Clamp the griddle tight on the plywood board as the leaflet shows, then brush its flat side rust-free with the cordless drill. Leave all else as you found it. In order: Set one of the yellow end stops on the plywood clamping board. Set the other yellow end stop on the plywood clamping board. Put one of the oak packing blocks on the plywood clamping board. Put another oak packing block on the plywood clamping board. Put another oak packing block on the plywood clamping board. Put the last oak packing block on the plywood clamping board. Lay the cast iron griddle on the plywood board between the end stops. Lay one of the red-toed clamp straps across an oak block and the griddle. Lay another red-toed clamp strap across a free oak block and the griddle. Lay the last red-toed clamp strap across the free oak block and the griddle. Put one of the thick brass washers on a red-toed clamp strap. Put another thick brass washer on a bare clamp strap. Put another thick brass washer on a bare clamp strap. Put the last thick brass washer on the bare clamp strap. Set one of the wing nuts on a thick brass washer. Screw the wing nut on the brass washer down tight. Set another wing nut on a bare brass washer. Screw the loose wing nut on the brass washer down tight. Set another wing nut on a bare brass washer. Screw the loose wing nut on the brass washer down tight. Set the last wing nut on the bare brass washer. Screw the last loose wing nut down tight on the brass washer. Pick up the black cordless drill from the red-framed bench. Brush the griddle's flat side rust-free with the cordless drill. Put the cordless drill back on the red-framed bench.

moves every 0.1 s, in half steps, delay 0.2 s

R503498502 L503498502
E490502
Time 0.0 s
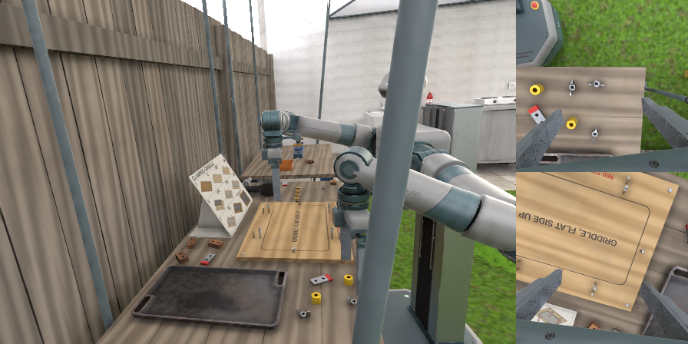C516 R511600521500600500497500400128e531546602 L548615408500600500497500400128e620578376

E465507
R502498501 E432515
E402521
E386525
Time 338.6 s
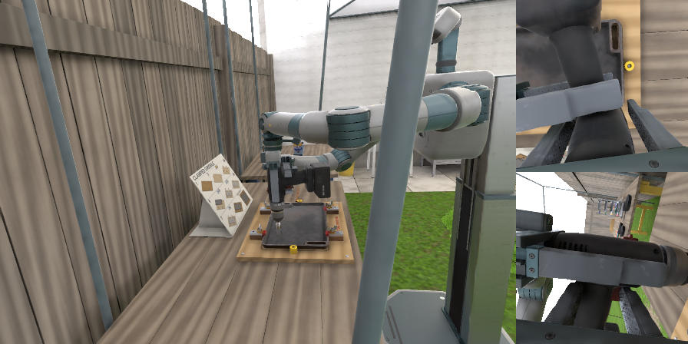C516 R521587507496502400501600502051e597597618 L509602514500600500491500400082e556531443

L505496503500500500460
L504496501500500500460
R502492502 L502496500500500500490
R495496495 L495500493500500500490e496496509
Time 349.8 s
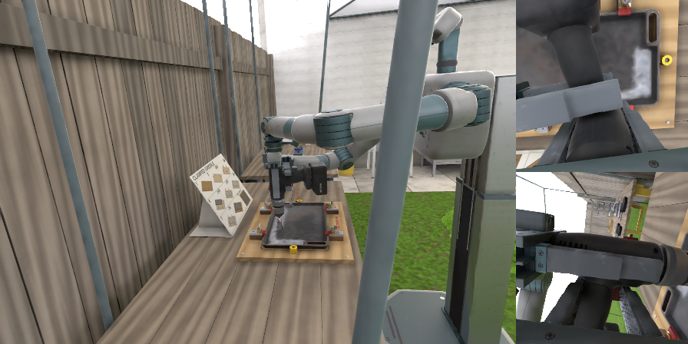C516 R522593528496501400501600501051e602599631 L511607535500600501490501401057e551535460

R487494417 L488516415
R487494417 L489516417
R492494422 L492516420
R513494439 L513516439e520504452
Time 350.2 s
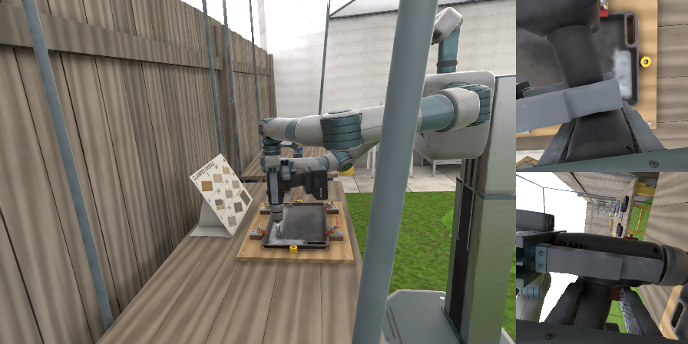C516 R520593515496501400501600501051e598598621 L509607522500600501490501401057e554534449

R536494465 L536516463e516504463
R542494507 L543516504e503506493
R537494544 L536518542e492510522
R525494569 L525518569e479510553
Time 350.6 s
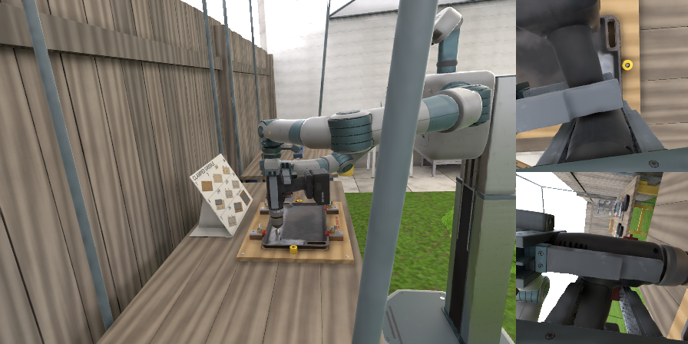C516 R522593504496502400501600502051e598599616 L510607511500600501490501401057e557534440

R519494580 L519518580
R517494582 L517518580
R517494580 L519518580
R517494580 L519518580
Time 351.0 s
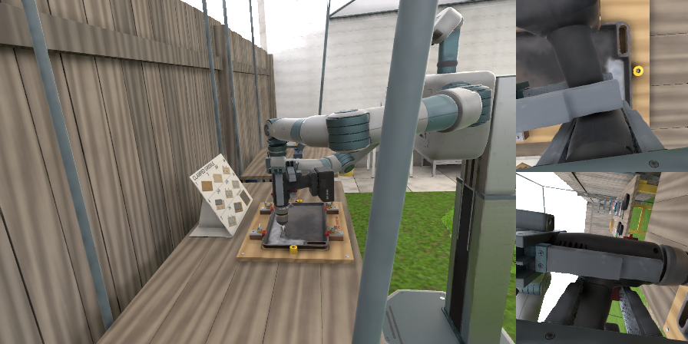C516 R525593513496501400501600501051e601601623 L514607520500600500490500401057e555534445

R517494582 L519518580
R517492582 L517518582
R517492582 L517518582
R517494582 L517518582e487510574
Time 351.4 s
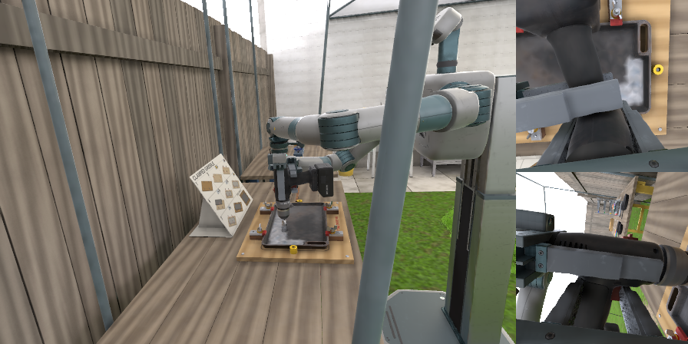C516 R528593525496501400501600501051e605601632 L516607532500600500490500400057e552535455

R517494582 L519518580e488510577
R517492580 L519518580e490508577
R517492580 L517518580
R517492580 L517518580
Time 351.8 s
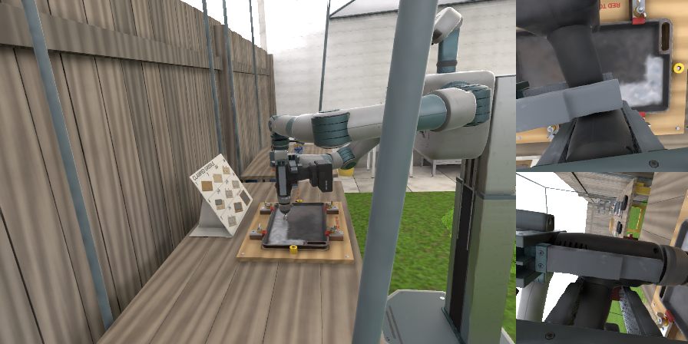C516 R530593540496501400501600501051e611601643 L519607547500600500490500400057e549535469

R517492582 L517518580
R517492582 L517518580
R517492580 L519518580
R517492580 L517518580
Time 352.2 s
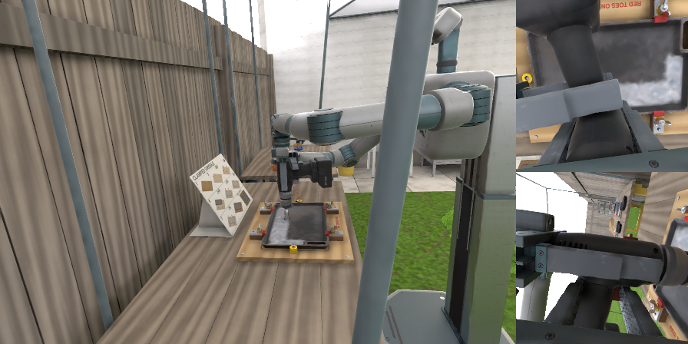C516 R532593551496501400501600501051e614601649 L521607558500600500490500400057e549535478

R517492580 L517518580
R517492580 L517518580e509510582
R517492580e522492533 L517518580e510508586
R517492580e522492531 L517518580
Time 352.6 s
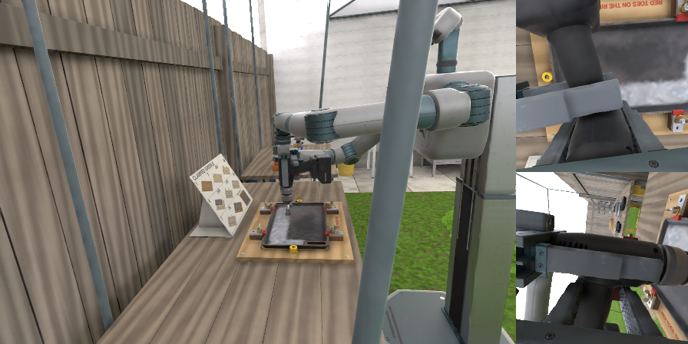C516 R535593564496501400501600501051e619599656 L523607571500600500490500400057e549536490

R514492575e518490529 L514518575
R500492557e503486518 L502518557
R490492532e489486506 L490518532
R500492510e494492503 L500518510
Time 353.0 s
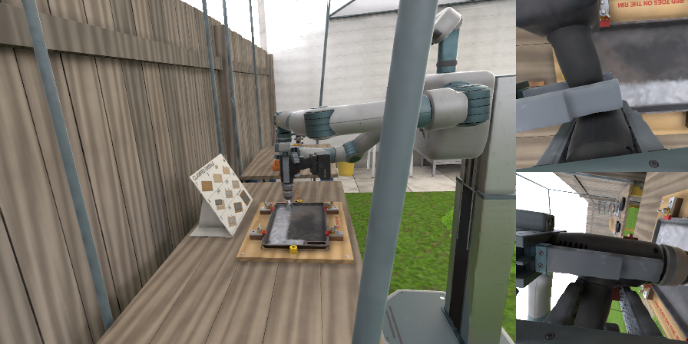C516 R537593578496501400501600501051e623598662 L526607585500600500490500400057e551535505

R521492494e512500510 L521518494
R543492490e530508517 L543518488
R550492485e534510518 L550518485
R535492467e517510503 L537518467
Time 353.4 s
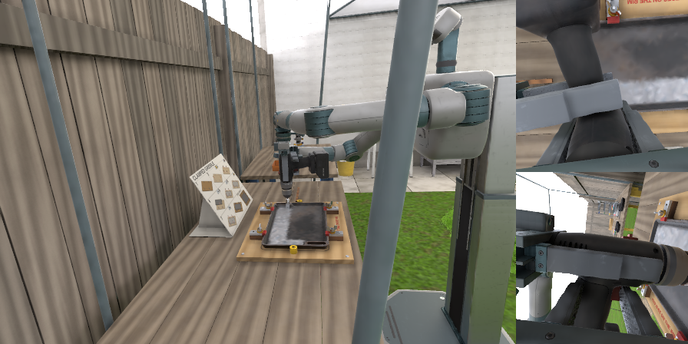C516 R537593581496501400501600501051e624597663 L525607588500600500490500400057e551535506

R514492445e495510483 L514518443
R497492425e476510470 L496518423
R488492415e468510461 L488518415
R486492413e466510459 L488518413
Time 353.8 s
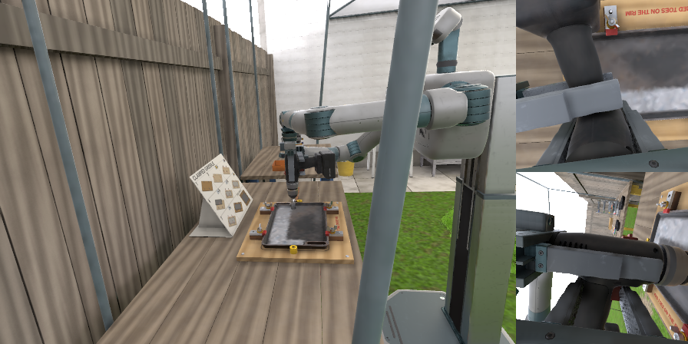C516 R543593576496501400501600501051e627600663 L531607583500600501490501401057e550535498

R488492415e466510457 L488518415
R489492417e465508455 L488518415
R487492415e465508454 L488518415
R486492413e465506452 L488518413
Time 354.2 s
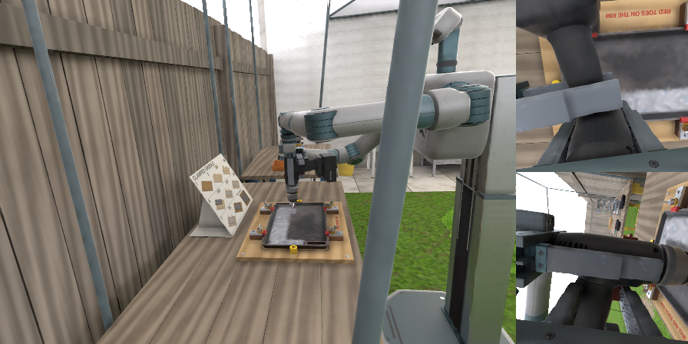C516 R540593563496501400502600501051e623602657 L529607570500600501490501401057e549535486

R487492417e465506454 L489518417
R491492439e473502464 L493518438
Re482500479 L497518462
hold
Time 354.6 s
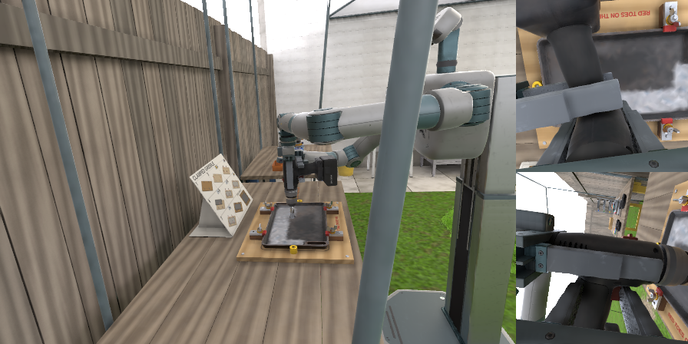C516 R538593552496501400502600501051e619603652 L527607559500600501490501400057e549535477

R501492496
L502518498
hold
hold
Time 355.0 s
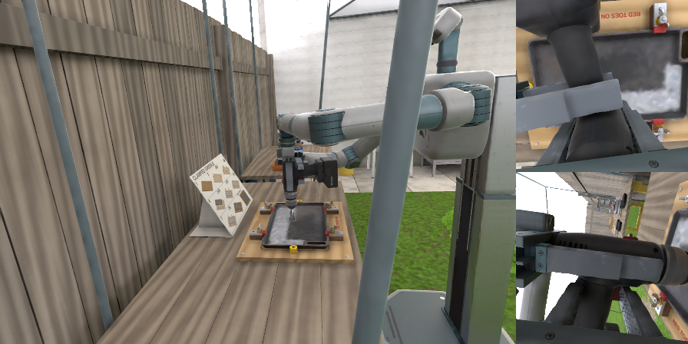C516 R538593548496501400502600501051e618603649 L526607555500600500490500400057e549535473

hold
hold
R497494472 L499518472
R492494447 L494518446
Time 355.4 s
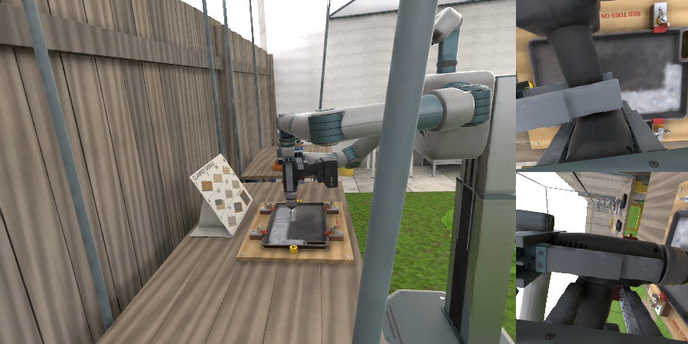C516 R537593548496501400502600501051e618603649 L526607555500600500490500400057e549535473

R488494425 L490518425
R487494415 L488518415
R488494415 L488518413
R488494415 L488518415
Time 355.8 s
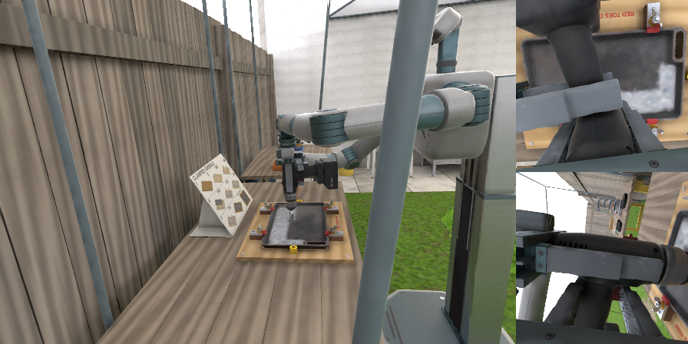C516 R536593541496502400501600501051e614604644 L525607548500600501490501400057e550535464

R487494417 L488518415
R487494417 L488518415e517504438
R486494415 L488518415
R486494415 L488518415
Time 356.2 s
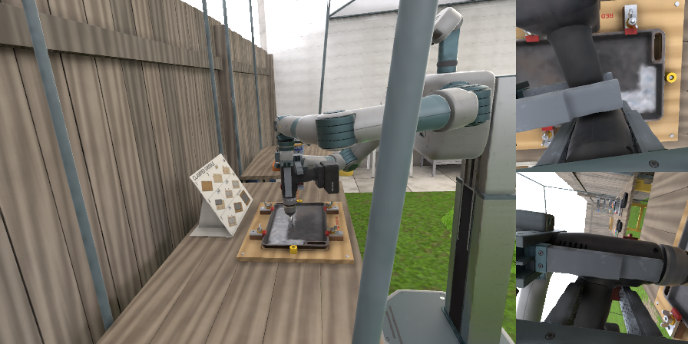C516 R534593529496501400502600501051e611604638 L523607536500600501490501400057e552535456

R486494415 L488518415
R487494417 L488518415
R489494417 L488518415
R492494420 L493518420
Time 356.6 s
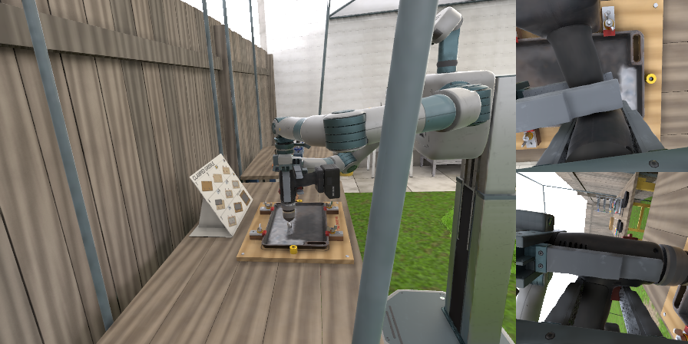C516 R532593516496501400502600501051e606603629 L520607523500600501490501400057e555534445

R513494439 L515518436
R536494463 L536518463e518504464
R542494505 L543518504
R536494542 L536518540
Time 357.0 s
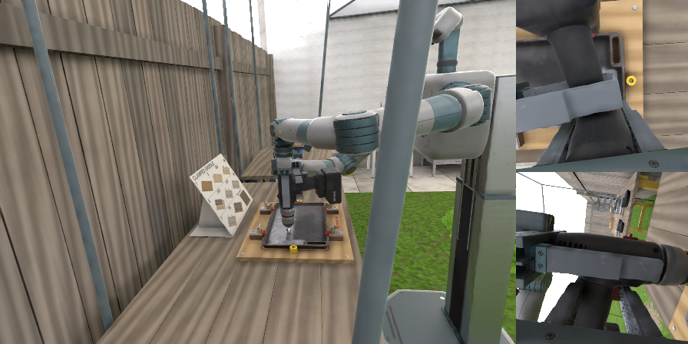C516 R530593504496501400502600501051e602602620 L519607511500600501490501401057e559534436

R525494569 L524518567
R518494578 L518518578
R517494580 L517518580
R517494580 L519518580
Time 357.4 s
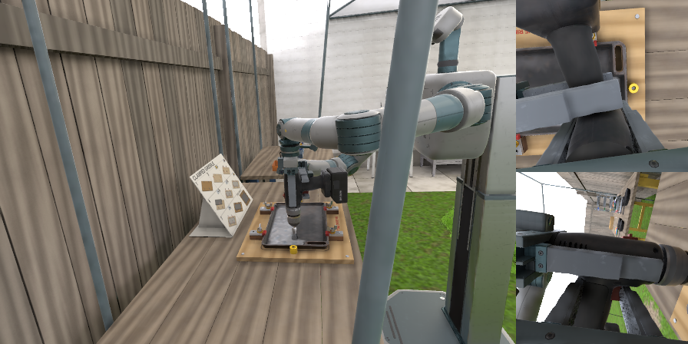C516 R536593509496501400501600501051e607605628 L525607516500600500490500400057e558534439

R519494580 L519518580e474512572
R517494580 L519518580e475512576
R517494582 L517518580e477510575
R517494582 L517518580e479510575
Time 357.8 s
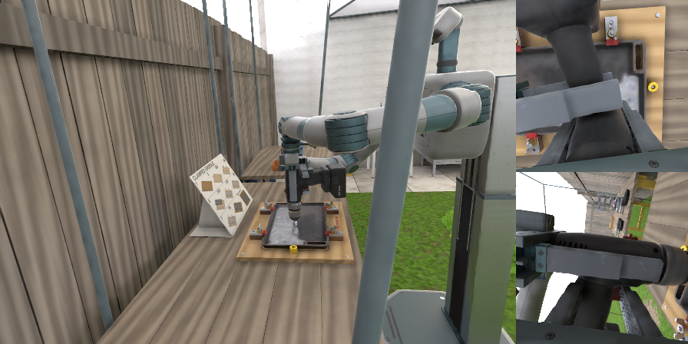C516 R538593520496501400501600501051e611605635 L527607527500600500490500400057e555535447

R517494582 L517518580
R517494580 L519518580
R517494580 L519518580
R517494580 L519518580
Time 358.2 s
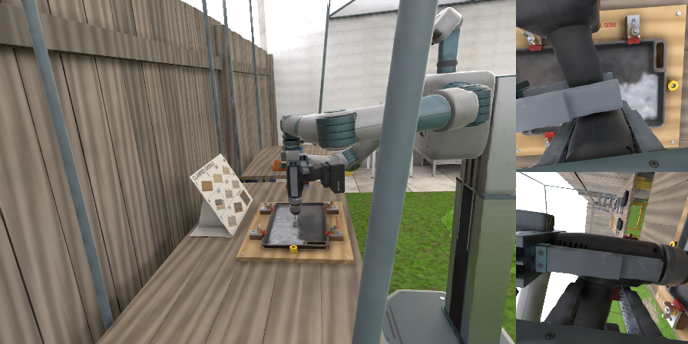C516 R541593535496501400501600501051e617605646 L529607542499600500490500400057e551535461

R517494580 L519518580
R517494580 L517518580
R517494580 L517518580
R517494580 L517518580e497512584
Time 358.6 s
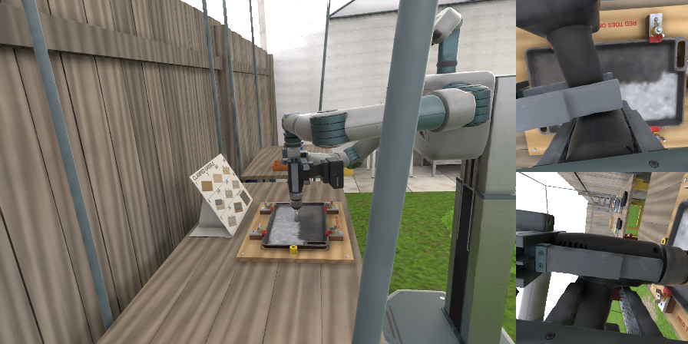C516 R543593546496501400502600501051e621604652 L531607553500600500490500400057e549535470

R517494580 L516518578e499508584
R516494578 L516520578
R516494578 L516520578
R516494578 L518520578
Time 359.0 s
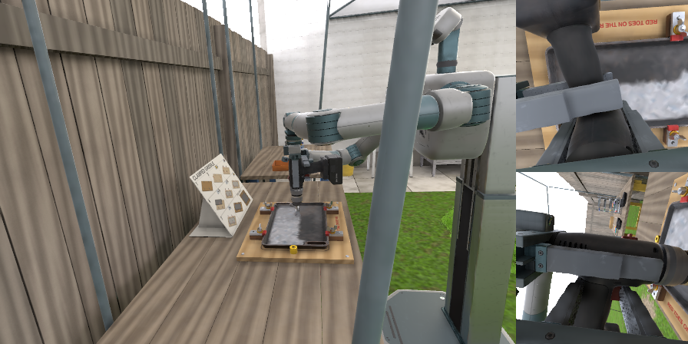C516 R545593561496501400502600501051e627602661 L534607568500600500490500400057e549535485

R516494578 L516520578
R520494574 L520520574
R534494551e535498526 L534520551
R546494518e538506519 L546520518
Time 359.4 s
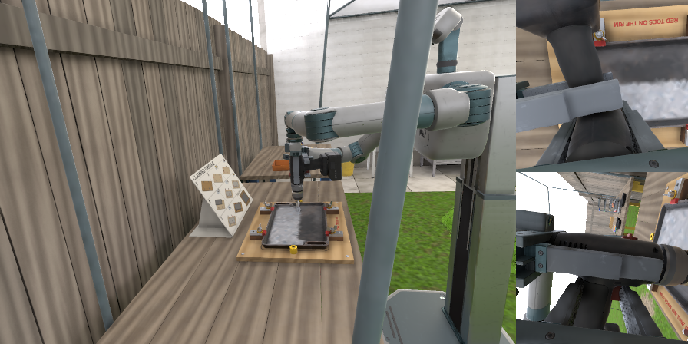C516 R548593572496501400502600501051e631600665 L536607579500600500490500400057e549536494

R536494477e523512502 L538520477
R518494444e497512484 L520520443
R498494425e476514468 L500520423
R489494417e467514461 L488520415
